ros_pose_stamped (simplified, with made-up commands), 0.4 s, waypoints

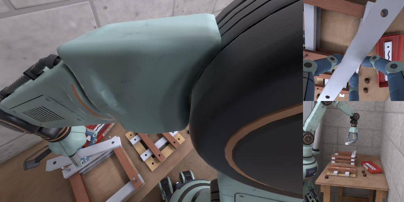R 219 393 239, -2 0 -100, 99 14 -2, 35, tips 0 -30 147, 19 13 145, -19 12 145. Base. Head -13 53. Camera 47 194 681, 59 -13 -80, -22 -98 0
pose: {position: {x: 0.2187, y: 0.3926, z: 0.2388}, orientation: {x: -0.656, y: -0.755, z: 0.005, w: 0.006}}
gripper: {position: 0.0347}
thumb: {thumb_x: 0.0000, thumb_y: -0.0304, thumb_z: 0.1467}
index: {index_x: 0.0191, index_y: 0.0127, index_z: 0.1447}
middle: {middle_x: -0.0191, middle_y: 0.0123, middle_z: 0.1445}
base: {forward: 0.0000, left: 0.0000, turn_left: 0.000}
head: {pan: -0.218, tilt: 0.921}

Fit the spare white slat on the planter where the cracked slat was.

pose: {position: {x: 0.2187, y: 0.3918, z: 0.2390}, orientation: {x: -0.656, y: -0.755, z: 0.005, w: 0.006}}
gripper: {position: 0.0192}
thumb: {thumb_x: 0.0000, thumb_y: -0.0187, thumb_z: 0.1426}
index: {index_x: 0.0200, index_y: 0.0048, index_z: 0.1436}
middle: {middle_x: -0.0199, middle_y: 0.0044, middle_z: 0.1434}
base: {forward: -0.0217, left: -0.0431, turn_left: -0.003}
